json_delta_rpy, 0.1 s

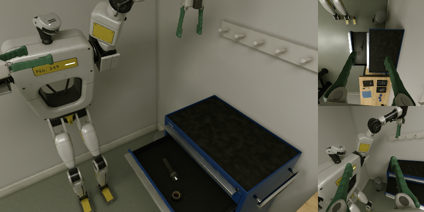R 412 -80 1583, -45 89 -10, 89 45 -1, 124. L 462 561 1563, -7 0 -100, 15 99 -1, 94. Camera 1234 -105 1891, -67 43 -60, 54 84 0

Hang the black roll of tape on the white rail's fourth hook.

{"right": {"position": {"x": 0.0, "y": 0.1, "z": 0.0}}, "left": {"position": {"x": 13.8, "y": 4.6, "z": -18.3}, "rotation": {"roll": 0.0, "pitch": 2.6, "yaw": -6.2}}}
